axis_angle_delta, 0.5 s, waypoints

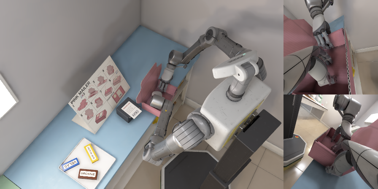R 547 -160 803, -4 13 -99, -29 95 14, 32, tips 16 33 135, 25 82 136, 6 82 136, -11 80 131. L 495 -31 798, 0 0 -100, -71 71 0, 44, tips 14 -21 134, 25 -81 135, 7 -83 135, -12 -84 131. Base. Camera -158 733 2527, 38 -36 -85, -68 -74 1

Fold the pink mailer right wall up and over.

right position: 0.1 -0.1 0.0; rotation: 0.97 0.25 0.02 6.2; gripper: 0.0; thumb: 0.5 4.2 -2.2; index: -0.2 -2.7 -0.8; middle: 0.0 -1.5 -0.5; ring: 0.0 -0.7 -0.1
left position: -0.1 0.1 -1.0; rotation: -0.55 -0.70 -0.45 0.1; gripper: 4.8; thumb: -0.1 0.2 0.1; index: 0.0 -0.2 0.1; middle: 0.0 -0.1 0.0
base: 0.0 0.0 0.0
